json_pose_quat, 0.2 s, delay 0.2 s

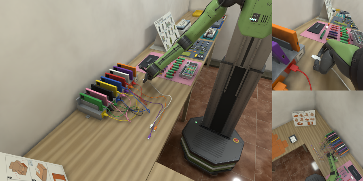R 304 -538 31, 12 -40 -91, -98 -21 -4, 5, tips 19 32 107, 18 59 108, 7 46 62, -10 43 55. Base. Camera 1173 46 789, -62 -47 -63, -59 80 -2
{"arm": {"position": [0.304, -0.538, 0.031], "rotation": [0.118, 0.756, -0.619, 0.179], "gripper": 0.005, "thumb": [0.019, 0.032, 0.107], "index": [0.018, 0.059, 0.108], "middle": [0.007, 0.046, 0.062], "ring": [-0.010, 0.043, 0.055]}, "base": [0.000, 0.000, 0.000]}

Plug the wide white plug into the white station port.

{"arm": {"position": [0.304, -0.538, 0.038], "gripper": 0.000, "thumb": [0.020, 0.040, 0.103], "index": [0.020, 0.050, 0.103]}}
